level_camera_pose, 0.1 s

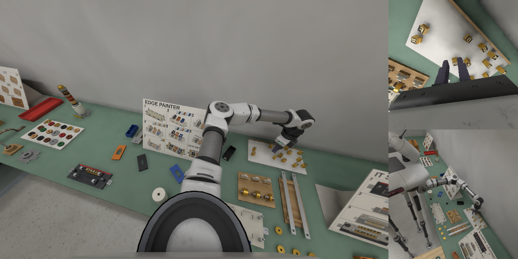R 443 598 382, 0 100 0, 82 0 58, 21. Base. Head 0 49. Camera 677, 0 75 66, 100 0 0
R611649345500600500582500558021 B500500500 E500500

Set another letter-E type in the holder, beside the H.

R613652342500600500582500557021
